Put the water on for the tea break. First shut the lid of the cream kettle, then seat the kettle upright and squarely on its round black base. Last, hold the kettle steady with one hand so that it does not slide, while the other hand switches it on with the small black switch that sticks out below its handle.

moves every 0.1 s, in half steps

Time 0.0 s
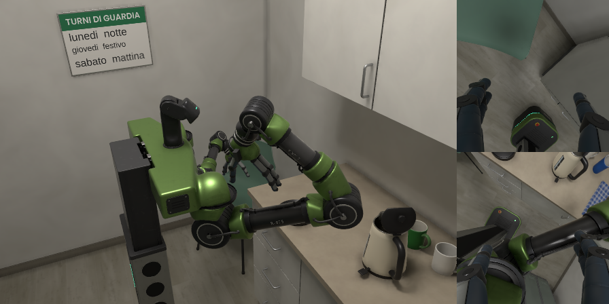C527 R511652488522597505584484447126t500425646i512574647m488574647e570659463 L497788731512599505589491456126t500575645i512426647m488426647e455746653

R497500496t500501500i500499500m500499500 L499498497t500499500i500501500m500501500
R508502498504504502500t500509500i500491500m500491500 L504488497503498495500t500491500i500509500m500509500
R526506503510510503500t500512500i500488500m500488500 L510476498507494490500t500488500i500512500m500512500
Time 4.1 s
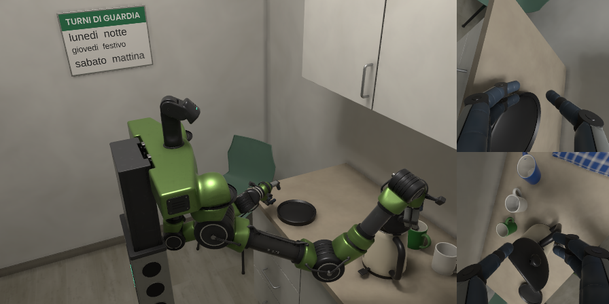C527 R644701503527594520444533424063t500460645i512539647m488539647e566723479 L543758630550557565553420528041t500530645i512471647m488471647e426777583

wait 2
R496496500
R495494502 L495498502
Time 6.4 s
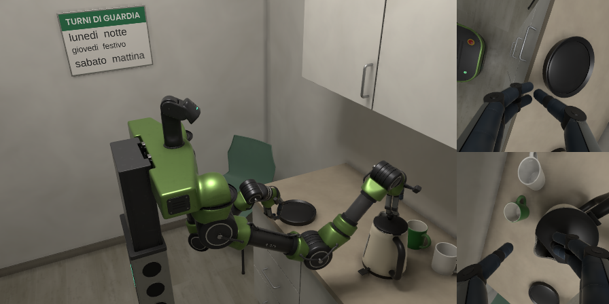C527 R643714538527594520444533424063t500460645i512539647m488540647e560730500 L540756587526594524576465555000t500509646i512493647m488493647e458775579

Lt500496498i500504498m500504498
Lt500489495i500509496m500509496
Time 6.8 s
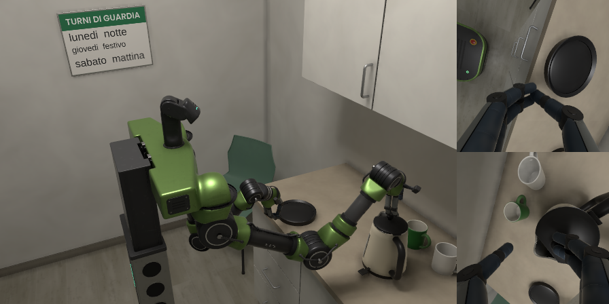C527 R643714538528594520444533424063t500460645i512539647m488540647e560730500 L540756586525594523576466555000t500504644i512498646m488498646e458775579

Lt500489494i500510495m500510495
Lt500496498i500504498m500504498
R499500502 Lt500502501i500499500m500499500
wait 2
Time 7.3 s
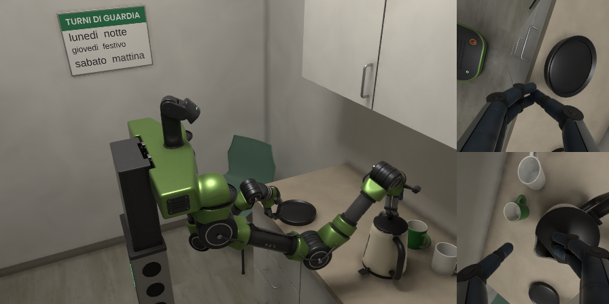C527 R643714538527594520444533424063t500460645i512539647m488539646e560730500 L540756586525594523576466555000t500504644i512497646m488497646e458775579

Li500501500m500501500
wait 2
R492494482498498490500
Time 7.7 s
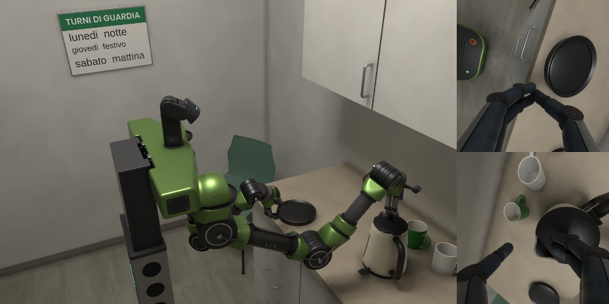C527 R643714538527594520444532424063t500460645i512539647m488540646e560730500 L540756586525594523576466555000t500505644i512497646m488497646e458775579

R484490462499496481500
R473486436498492470500
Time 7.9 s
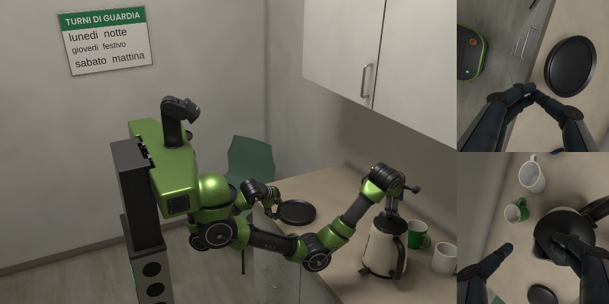C527 R643714535532593520447535423063t500460645i512539647m488540646e559732499 L540756587525594523576466555000t500505644i512497646m488497646e458775579

R463484417497490460500
R457486407498488453500
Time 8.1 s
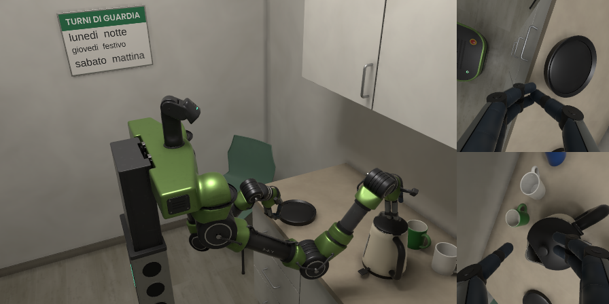C527 R641713531539590520451539422063t500460645i512539647m488540646e557736496 L540756587525594523576466555000t500505644i512497646m488497646e458775579

R454492405497488451500
R454504407496488448500
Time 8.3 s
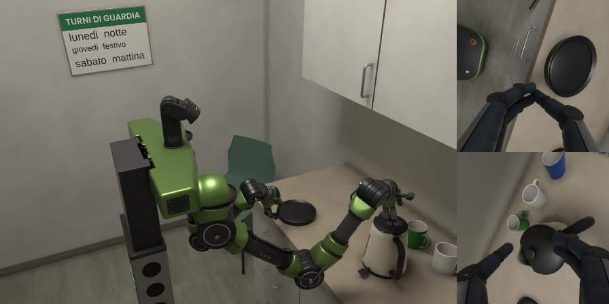C527 R637712521552583521461545420063t500460645i512539647m488540646e553742491 L540756586525594523576466555000t500505644i512497646m488497646e458775579

R453514409496490448500
R452526415496490448500
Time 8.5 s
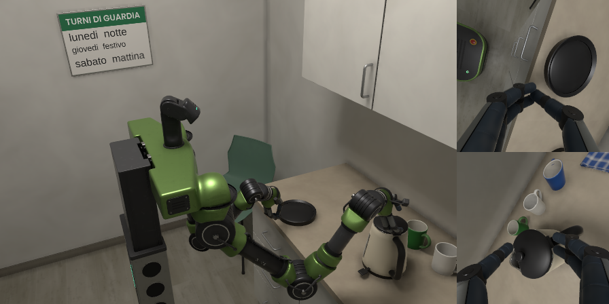C527 R635713516560577522468548419063t500460645i512539647m488540647e547749486 L540756586525594523576466555000t500505644i512497646m488497646e458775579

R451536422496492448500
R450548428499492447500
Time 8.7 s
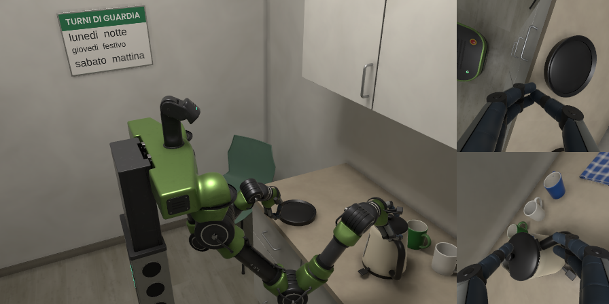C527 R631716508572566523479552417063t500460645i512539647m488540647e540757482 L540756586525594523576466555000t500505644i512497646m488497646e458775579

R451558435499494447500
R453566443499496447500
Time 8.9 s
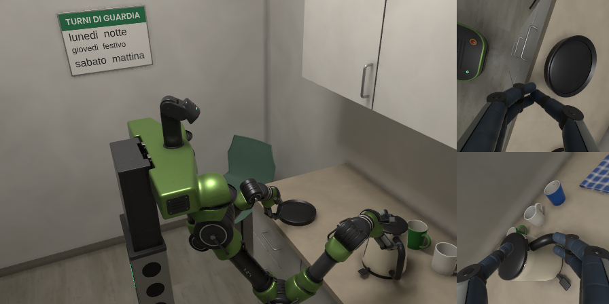C527 R628720503580555524488554417063t500460645i512539647m488540647e529764479 L540756586525594523576466555000t500505644i512497646m488497646e459775579

R458572452498498449500
R462576461497500451500
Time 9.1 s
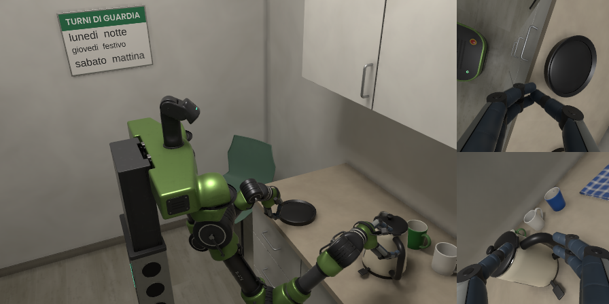C527 R626724500585547525494555416063t500460645i512539647m488540647e518770478 L540756586525594523576466555000t500505644i512497646m488497646e459775579

R467578469498500453500
R472578476498502458500
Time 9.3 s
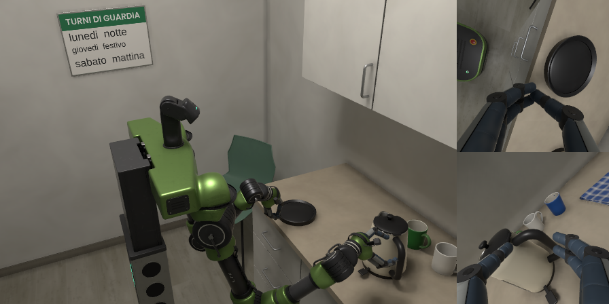C527 R623731497591533525503554416063t500460645i512539647m488540647e507774478 L540756586525594523576466555000t500505644i512497646m488497646e459775579

R475578482497504460500
R478576486498506462500 Lt500499500i500502499m500502499
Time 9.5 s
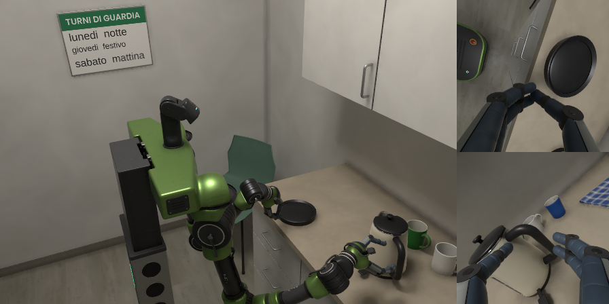C527 R622736496593526524507553416063t500460645i512539647m488540647e498776479 L540756586525594523576466555000t500505644i512497646m488497646e459775579

R479572489497506464500
R480560491498506470500
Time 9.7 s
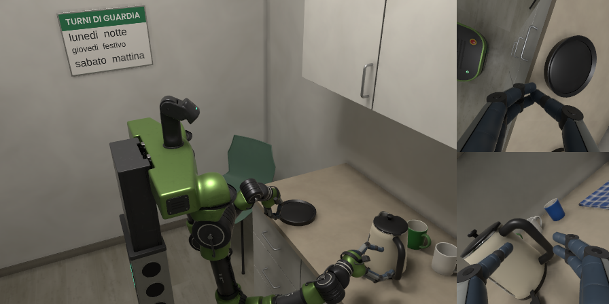C527 R620743495596515522512552415063t500460645i512539647m488540647e491777480 L540756586525594523576466555000t500505644i512497646m488497646e459775579

R483546493497506476500
R488528496
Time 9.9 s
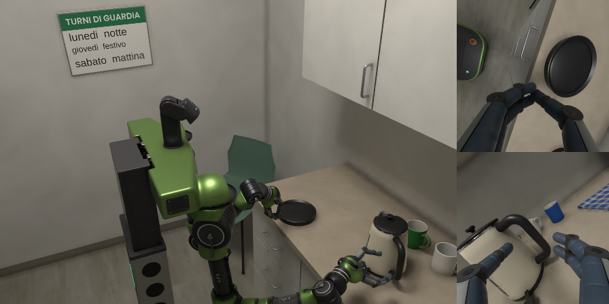C527 R619745495597510521513551415063t500460645i512539647m488540647e486777481 L540756586525594523576466555000t500505644i512497646m488497646e459775579

hold
R496504500
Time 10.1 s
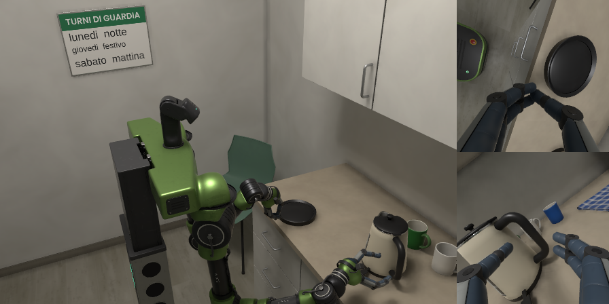C527 R618747494598507520514550414063t500460645i512539647m488540647e485777481 L540756586525594523576466555000t500505644i512497646m488497646e459775579

hold
hold
hold
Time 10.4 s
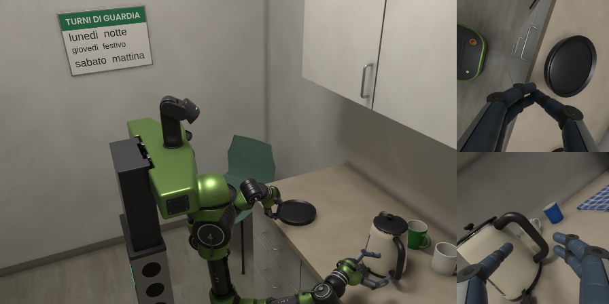C527 R618747494598507520514550414063t500460645i512539647m488540647e485777481 L540756586525594523576466555000t500505644i512497646m488497646e459775579

R508500502
R522502505
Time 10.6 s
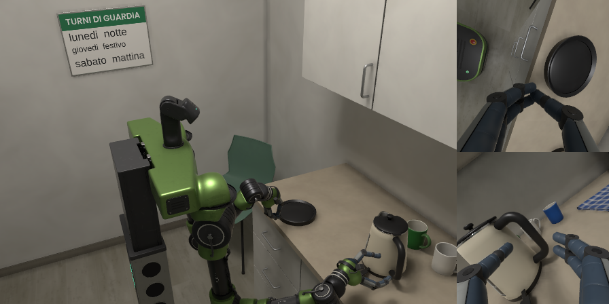C527 R618747494598507520514550414063t500460645i512539647m488540647e485777481 L540756586525594523576466555000t500505644i512497646m488497646e459775579

R541504508
R555504511
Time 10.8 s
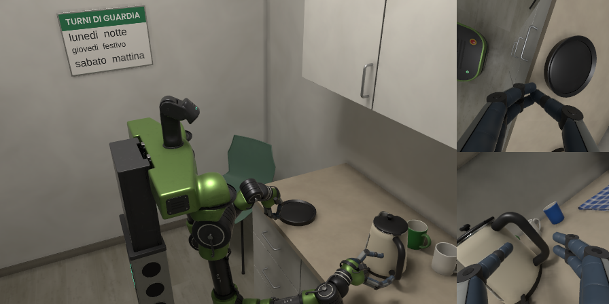C527 R621748495598507520514550414063t500460645i512539647m488540647e487777481 L540756586525594523576466555000t500505644i512497646m488497646e459775579

R566504513
R571504515
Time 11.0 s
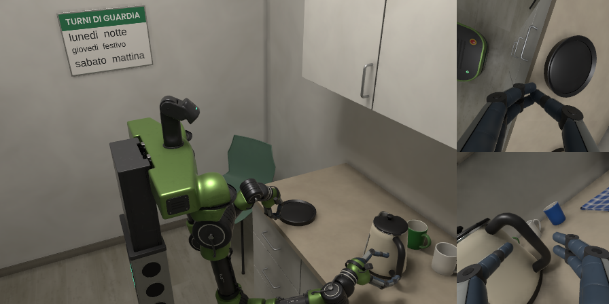C527 R627748496598507520514550414063t500460645i512539647m488540647e492777480 L540756586525594523576466555000t500505644i512497646m488497646e459775579

R571504515
R569502515t500504500i500496500m500496500
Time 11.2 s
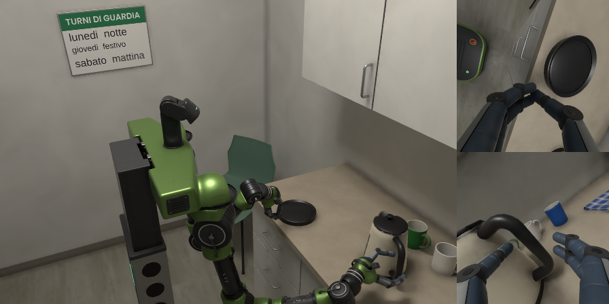C527 R633749497598507520514550414063t500460645i512539647m488540647e497776480 L540756586525594523576466555000t500505644i512497646m488497646e459775579

R562502511t500505500i500495500m500495500
R556502510t500505500i500495500m500495500
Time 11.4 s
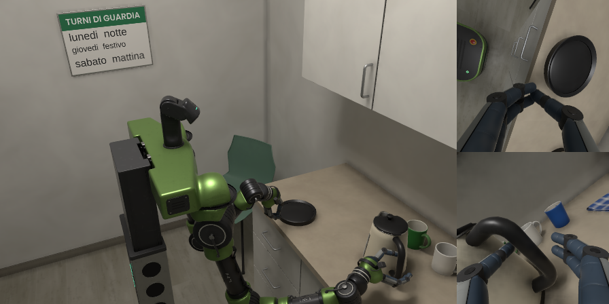C527 R638749498598507520514550414056t500463645i512536647m488536647e502775480 L540756586525594523576466555000t500505644i512497646m488497646e459775579

R546502507504500500500t500505500i500495500m500495500
R536500506506502501500t500505500i500495500m500495500
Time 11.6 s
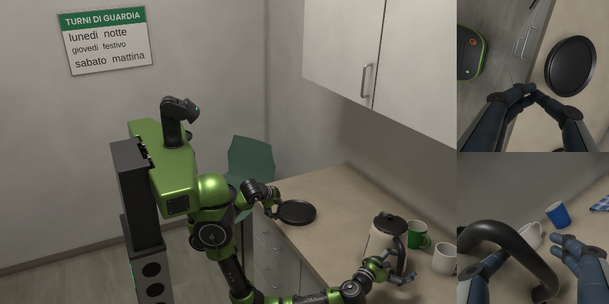C527 R642750498598507520514551415051t500466645i512534647m488534647e505774479 L540756586525594523576466555000t500505644i512497646m488497646e459775579

R523500503511502501500t500505500i500495500m500495500
R514498503511502501500t500505500i500495500m500495500
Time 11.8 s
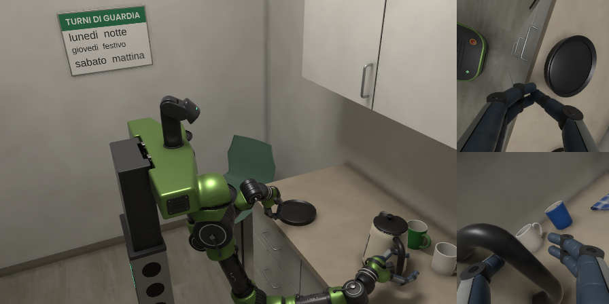C527 R644750499598507520513553416045t500469645i512531647m488531647e507773479 L540756586525594523576466555000t500505644i512497646m488497646e458775579

R507498504512500502500t500505500i500495500m500495500
R503494504512500502500t500505500i500495500m500495500
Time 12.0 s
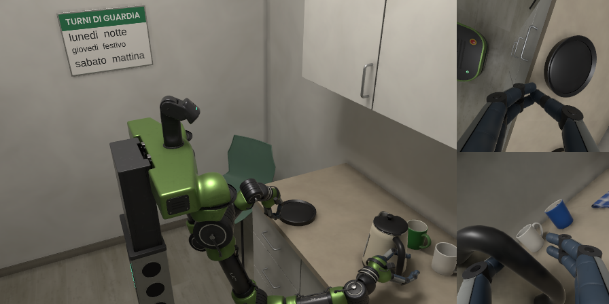C527 R645750499598507520513556418039t500472645i512528647m488528647e508773479 L540756586525594523576466555000t500505644i512497646m488497646e458775579

R500492504512500502500t500505500i500495500m500495500
R498492504511502501500t500505500i500495500m500495500
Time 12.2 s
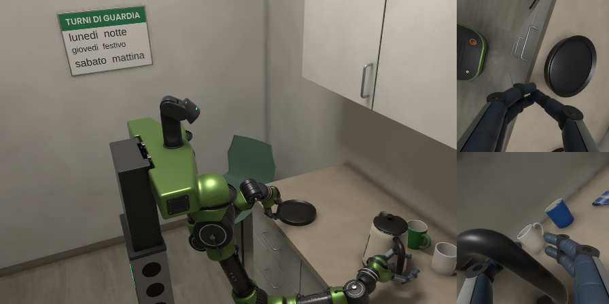C527 R645749499598507520512558420034t500475645i512525647m488525647e508773480 L540756586525594523576466555000t500505644i512497646m488497646e458775579

R498492504512502499500t500505500i500495500m500495500
R496492503512502499500t500505500i500495500m500495500
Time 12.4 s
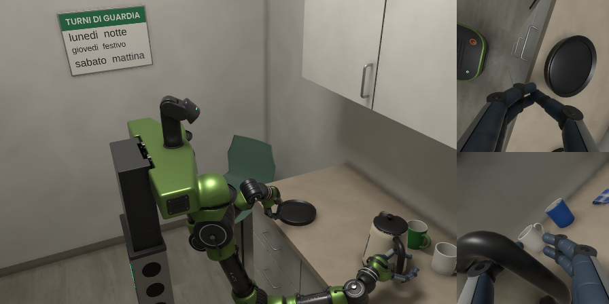C527 R645749499598506520512561422028t500477645i512522647m488523647e508773480 L540756586525594523576466555000t500505644i512497646m488497646e458775579

R496492503512500499500t500505500i500495500m500495500
R496494503513500500500t500505500i500495500m500495500
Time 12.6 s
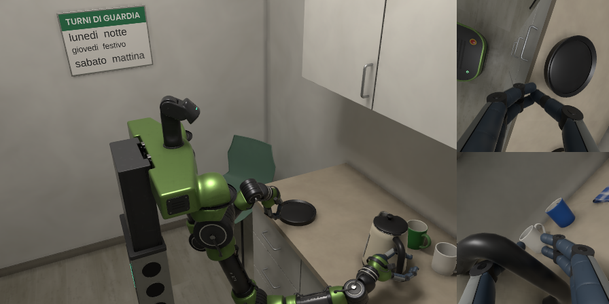C527 R645748499598506520512563423022t500480645i512520647m488520647e508773480 L540756586525594523576466555000t500505644i512497646m488497646e459775579

R498494504513500500500t500505500i500495500m500495500
R498494504513500500500t500505500i500495500m500495500
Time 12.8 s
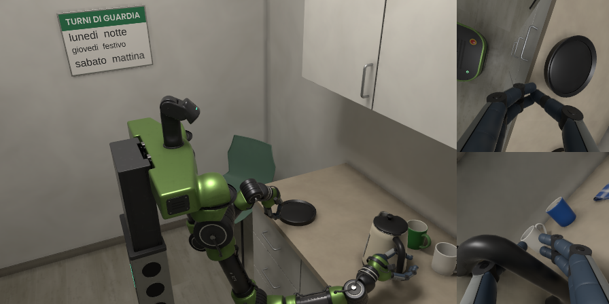C527 R645748500598505520512566426016t500483645i512517647m488517647e508773480 L540756586525594523576466555000t500505644i512497646m488497646e459775579

R498492504511502501500t500505500i500495500m500495500
R496492503511502501500t500505500i500495500m500495500
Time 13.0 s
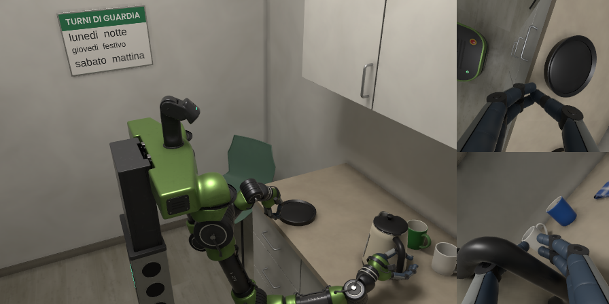C527 R645748500598505520511568428011t500486645i512514647m488514647e508773480 L540756586525594523576466555000t500505644i512497646m488497646e459775579

R496492503511500501500t500505500i500495500m500495500
R497492501512500499500t500505500i500495500m500495500
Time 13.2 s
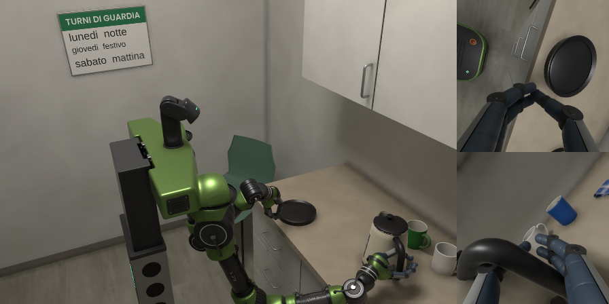C527 R645747500598505520511570430005t500489645i512511647m488512647e507773480 L540756586525594523576466555000t500505644i512497646m488497646e459775579

R499492502512500499500t500505500i500495500m500495500
R498492504t500501500i500495500m500500499
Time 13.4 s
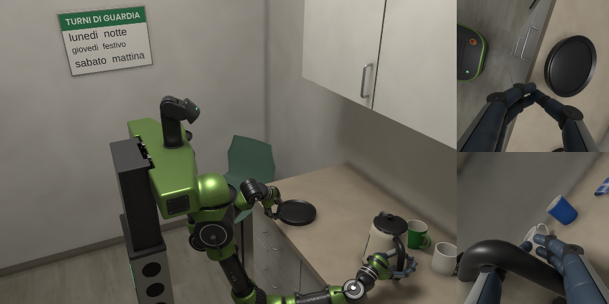C527 R645747500598504520511572432002t500491646i512508647m488511647e507773480 L540756586525594523576466555000t500505644i512497646m488497646e459775579

Rt500501500i500497500m500498500
R496494503504500500500t500509496i500494497m500491496
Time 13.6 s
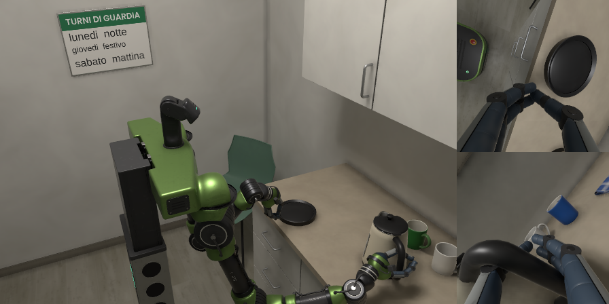C527 R645747500598504520511573432001t500491646i512507647m488512647e507774480 L540756586525594523576466555000t500505644i512497646m488497646e459775579

Rt500517491i500489494m500483493
Rt500522487i500484491m500478490
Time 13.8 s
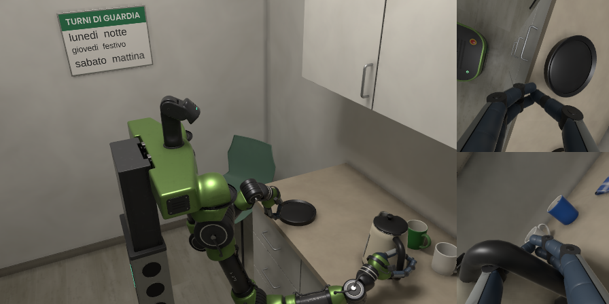C527 R645747500598503520511573432000t500495644i512504645m488510646e507774480 L540756586525594523576466555000t500505644i512497646m488497646e459775579

Rt500518489
Rt500515491i500488493m500483493
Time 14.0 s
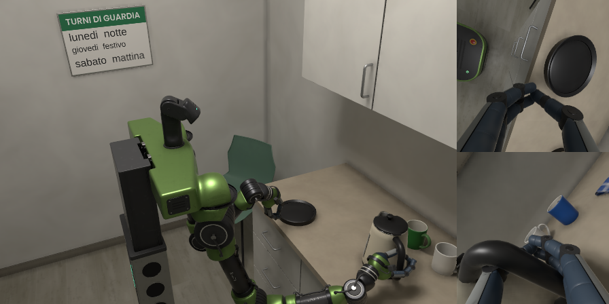C527 R645747500598503520511572432000t500498642i512502644m488507644e507773480 L540756586525594523576466555000t500505644i512497646m488497646e459775579

R496492500i500489494
R496476500t500514492
R495454502
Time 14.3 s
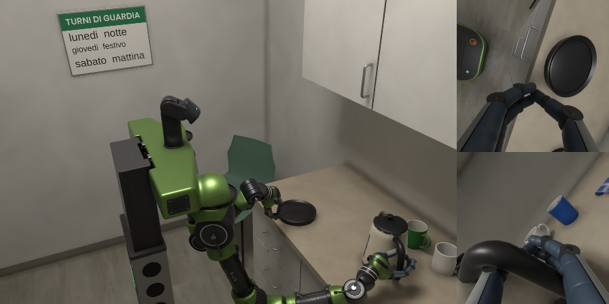C527 R645747500598503520511572432000t500498642i512502644m488507644e508773480 L540756586525594523576466555000t500505644i512497646m488497646e458775579

R490424510504498500500
R481404526506496501500
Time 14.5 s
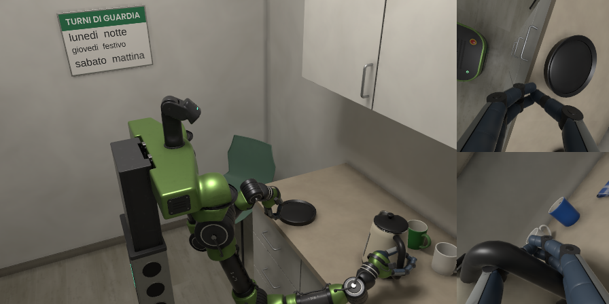C527 R645743500598503520512571431000t500498641i512502644m488506644e508773480 L540756586525594523576466555000t500505644i512497646m488497646e459775579

R465410556508488502500
R448428584510482503500
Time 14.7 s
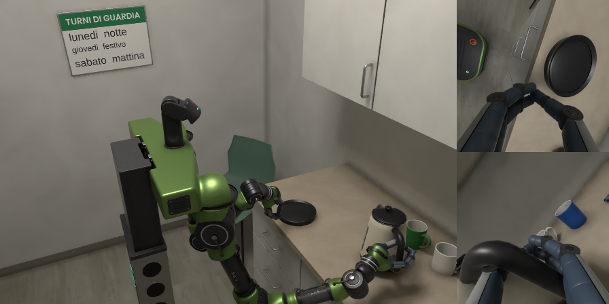C527 R644736503598503522513571431000t500498641i512502644m488506644e509773481 L540756586525594524576466555000t500505644i512497646m488497646e458775579

R439454606510478503500
R433472616510476503500
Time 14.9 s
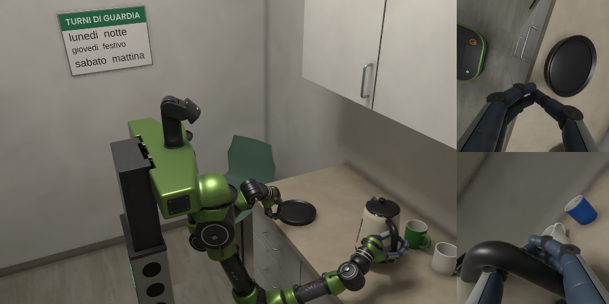C527 R640732511596503527517571432000t500499641i512502644m488506644e508773482 L540756586525594523576466555000t500505644i512497646m488497646e458775579

R431484620509474505500
R428490621507472504500
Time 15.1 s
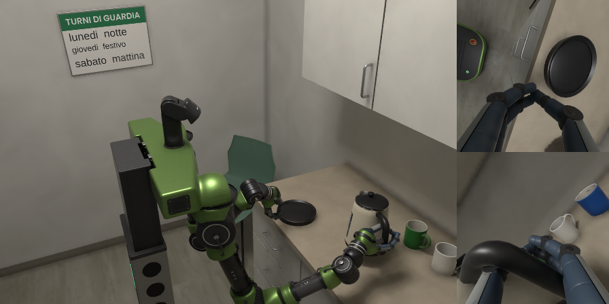C527 R635732520594503533521571433000t500499641i512502644m488506644e505774483 L540756586525594523576466555000t500505644i512497646m488497646e458775579

R428490621507472504500
R428494621509472505500
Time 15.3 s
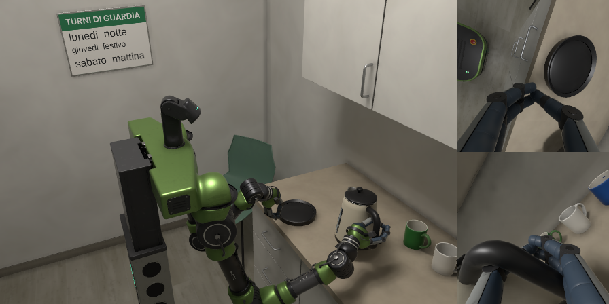C527 R629731529592503540526571434000t500499641i512502644m488506644e503775485 L540756586525594523576466555000t500505644i512497646m488497646e458775579

R429494623509474505500
R429494623509474505500
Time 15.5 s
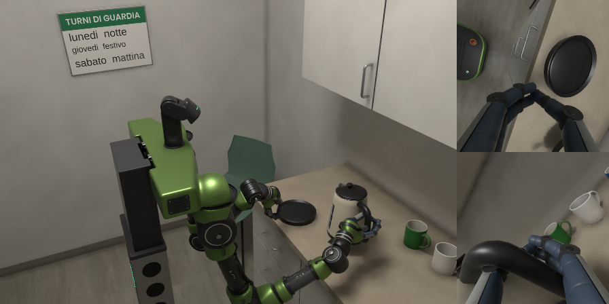C527 R624731539589503546530571436000t500499641i512502644m488506644e502775486 L540756586525594523576466555000t500505644i512497646m488497646e458775579

R429496623509474505500
R428496621508474506500
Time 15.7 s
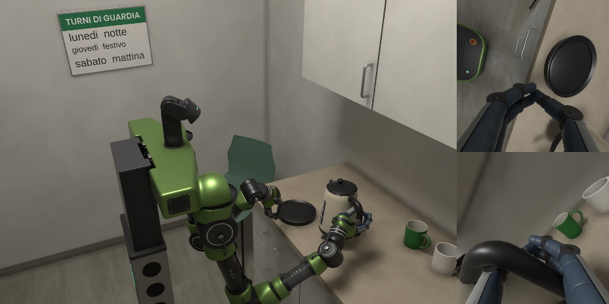C527 R619731549586503552535571438000t500499641i512502644m488506644e500775487 L540756586525594523576466555000t500505644i512497646m488497646e458775579

R428498621508474506500
R429500619508474506500
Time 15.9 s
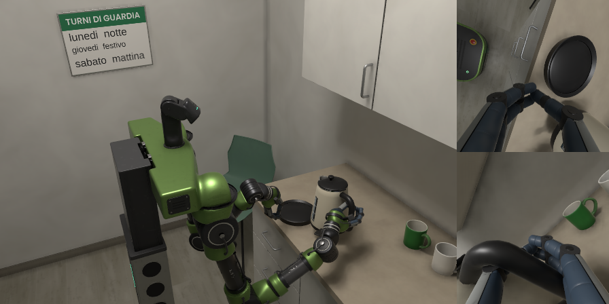C527 R614732558582503557539571441000t500499641i512502644m488506644e499775488 L540756586525594523576466555000t500505644i512497646m488497646e458775579

R431502620508474506500
R431504620508474506500
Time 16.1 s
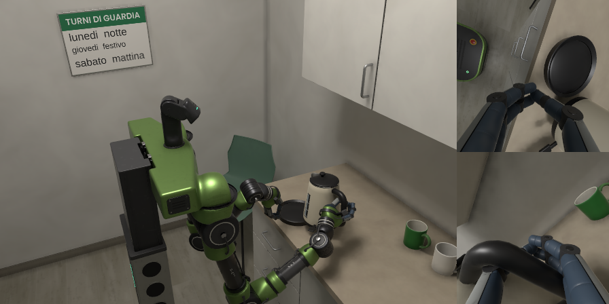C527 R609732567578503563542571444000t500499641i512502644m488506644e499775490 L540756587525594523576466555000t500505644i512497646m488497646e458775579

R430504621507474508500
R429506619505476507500
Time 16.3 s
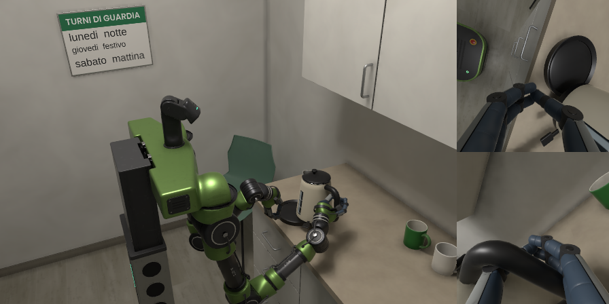C527 R604733577574503568546571447000t500499641i512502644m488506644e499775492 L540756587525594523576466555000t500505644i512497646m488497646e458775579

R433506612505476507500
R438506603505478507500t500513493m500484493
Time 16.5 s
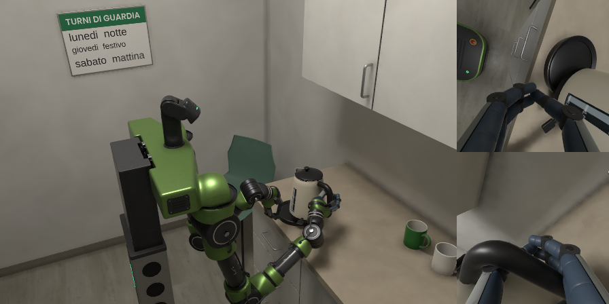C527 R600734584570503571548571449000t500499641i512502644m488506644e500775494 L540756587525594523576466555000t500505644i512497646m488497646e458775579

R448504584507482508500
R460500562507486508500
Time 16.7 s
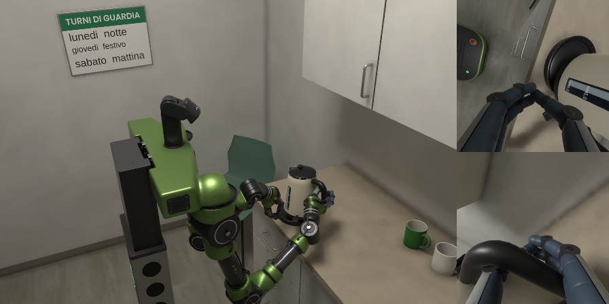C527 R595735592566503575551571451000t500498642i512502644m488506644e500774496 L540756587525594523576466555000t500505644i512497646m488497646e458775579

R474498536
R486496517
